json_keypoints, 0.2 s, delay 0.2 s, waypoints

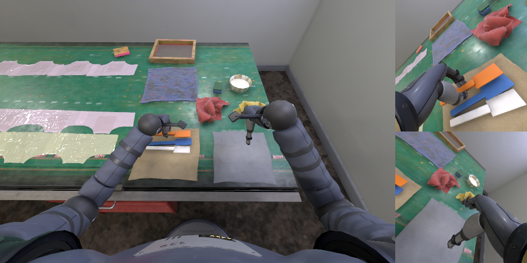R 480 -181 1012, 0 0 -100, 100 0 0, 96, tips 15 -12 123, 21 106 124, 4 106 125, -13 107 122, -28 104 102. L 540 140 900, 1 0 -100, -100 -1 -1, 13, tips 14 -30 124, 23 -59 125, 7 -59 126, -10 -43 56, -22 -42 51. Base. Head 0 55. Camera 122 0 1503, 57 0 -82, 0 -100 0
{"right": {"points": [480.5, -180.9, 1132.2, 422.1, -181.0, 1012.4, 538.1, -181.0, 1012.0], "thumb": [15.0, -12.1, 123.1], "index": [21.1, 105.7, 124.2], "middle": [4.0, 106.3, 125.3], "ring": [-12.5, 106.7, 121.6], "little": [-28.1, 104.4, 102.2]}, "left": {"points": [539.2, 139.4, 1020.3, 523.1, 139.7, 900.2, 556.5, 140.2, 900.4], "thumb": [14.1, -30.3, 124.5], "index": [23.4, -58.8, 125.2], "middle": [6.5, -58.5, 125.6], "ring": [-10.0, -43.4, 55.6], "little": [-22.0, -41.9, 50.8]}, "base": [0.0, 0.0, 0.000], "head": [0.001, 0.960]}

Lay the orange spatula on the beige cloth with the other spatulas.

{"right": {"points": [478.7, -181.1, 1132.2, 421.6, -182.1, 1011.8, 537.6, -181.6, 1012.7], "thumb": [14.9, -12.0, 123.1], "ring": [-12.6, 106.7, 121.6]}, "left": {"points": [499.9, 139.4, 1015.3, 489.8, 139.7, 895.3, 509.8, 140.2, 895.3], "thumb": [15.6, -43.4, 120.9], "index": [23.1, -54.5, 124.0], "middle": [5.7, -52.0, 123.5], "ring": [-10.2, -43.7, 55.5], "little": [-21.4, -41.5, 51.2]}, "head": [-0.004, 0.959]}
